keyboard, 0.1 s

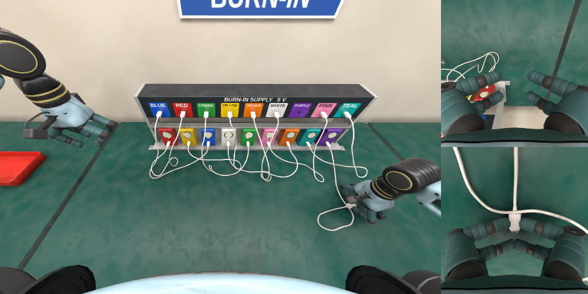R 463 519 171, 13 99 2, -22 0 98, 10, tips 19 -13 108, 19 14 108, -19 6 107, -19 -6 107. L -345 307 272, 0 100 0, -100 0 -1, 34, tips 19 25 110, 19 -25 109, -19 -25 109, -19 25 110. Base. Head 0 50. Camera 518, 0 77 64, 100 0 0

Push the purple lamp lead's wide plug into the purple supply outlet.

R> d9 r4 w2 x10
